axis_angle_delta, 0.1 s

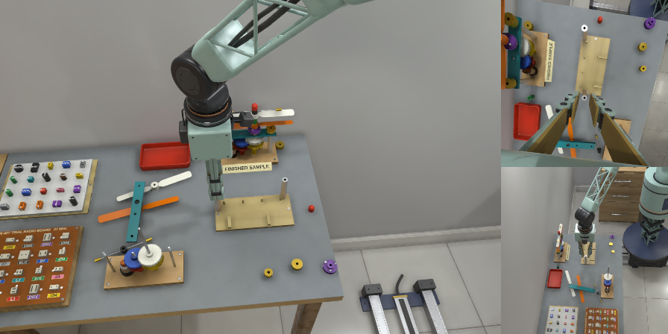R 331 -838 110, 0 0 -100, 50 86 0, 27. Base. Camera 600 -331 879, -37 -51 -78, -81 58 1

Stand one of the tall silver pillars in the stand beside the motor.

position: 0.0 0.0 -2.0; rotation: -0.93 -0.36 -0.05 0.2
base: 0.0 0.0 0.0
